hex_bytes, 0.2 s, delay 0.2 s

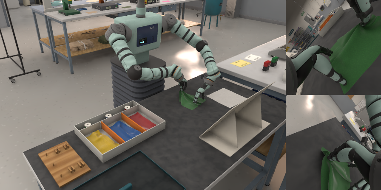R 269 807 1476, 1 100 0, 78 -1 63, 0, tips 12 41 104, 19 38 104, 4 45 107. L 374 837 1389, -8 100 -6, 71 10 70, 81, tips 10 9 103, 18 -92 103, 4 -92 105. Base. Camera 856, 0 50 87, 100 0 0

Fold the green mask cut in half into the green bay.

800800800800800800FFF8008008008008008008008008008037A17D87757DA801000800800800800800800800800800800800800
